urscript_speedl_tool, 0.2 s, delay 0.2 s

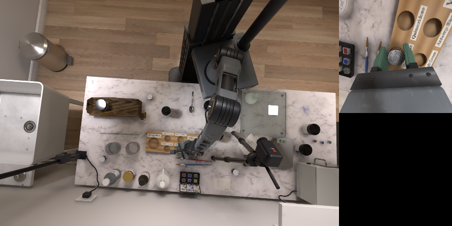R 56 1126 -114, -48 86 -17, -34 0 94, 37. Base. Camera 1175, 0 100 10, 100 0 0

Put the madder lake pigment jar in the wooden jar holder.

speedl(in_tool([0.003, 0.000, -0.004, 0.00, 0.00, 0.00]), a=5)
rq_move(183)
set_base([0.000, 0.000, 0.00])
